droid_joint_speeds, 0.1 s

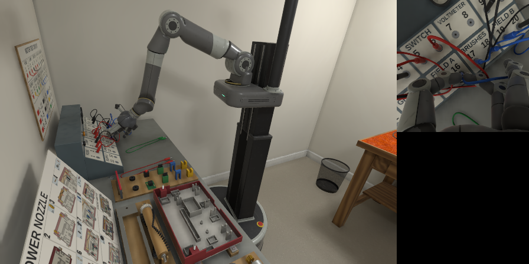R joints -4 61 -10 108 11 -37 133, 727 -89 72, 69 -15 -71, -45 -85 -26, 0, tips 0 -14 157, 30 97 175, 0 10 160, -30 101 174. Torso joints 920. Base. Camera 570 1034 609, -26 -87 -43, -96 26 6

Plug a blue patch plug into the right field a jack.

[-0.01, -0.09, 0.00, 0.12, 0.02, -0.04, 0.00, 0.92, 0.000, -0.056, 0.017, 0.000, 0.036, -0.033, 0.000, 0.084, 0.028, 0.000, 0.053, -0.042, 0.002, 0.000, 0.000, 0.00]
